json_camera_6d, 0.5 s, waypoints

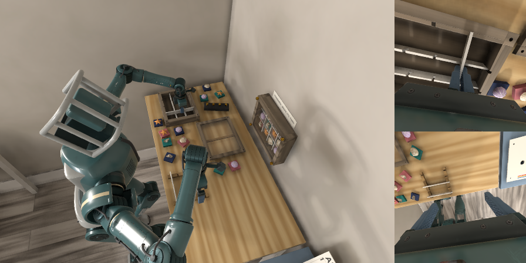R -3 203 935, 0 62 78, 28 75 -60, 110. L -96 -131 1559, 1 62 78, 28 75 -60, 4. Base. Camera 1180, 0 -62 -78
{"right": {"position": [-0.003, 0.203, 0.935], "rotation": [0.960, -0.217, 0.174, 0.278, 0.753, -0.596], "gripper": 0.110}, "left": {"position": [-0.096, -0.131, 1.559], "rotation": [0.961, -0.219, 0.167, 0.275, 0.750, -0.601], "gripper": 0.004}, "base": [0.000, 0.000, 0.000]}

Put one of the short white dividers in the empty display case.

{"right": {"position": [-0.003, 0.203, 0.935], "rotation": [0.960, -0.217, 0.174, 0.278, 0.753, -0.596], "gripper": 0.110}, "left": {"position": [-0.094, -0.130, 1.562], "rotation": [0.961, -0.199, 0.191, 0.275, 0.750, -0.602], "gripper": 0.000}, "base": [0.000, 0.000, 0.000]}
